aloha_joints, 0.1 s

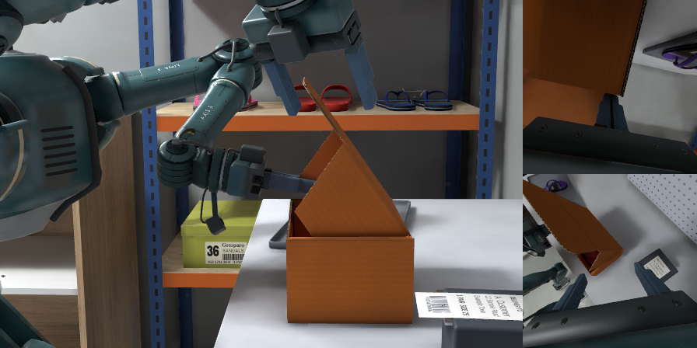R joints 136 53 -111 95 -56 73 -24, 492 -202 284, 32 42 -85, 88 -45 11, 85. L joints 105 22 -121 134 11 -102 120, 469 73 132, 99 -1 -17, 1 100 1, 2. Torso joints 245. Base. Camera 477 -1039 346, -7 98 -17, 100 7 -1
[1.839, 0.390, -2.104, 2.343, 0.196, -1.783, 2.099, 0.02, 2.366, 0.924, -1.934, 1.666, -0.971, 1.270, -0.414, 0.77, 0.245, 0.000, 0.000, 0.000]

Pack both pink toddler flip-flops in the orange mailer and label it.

[1.839, 0.390, -2.108, 2.343, 0.190, -1.785, 2.099, 0.00, 2.290, 0.690, -1.866, 1.318, -0.847, 1.512, -0.713, 0.77, 0.245, 0.000, 0.000, 0.000]
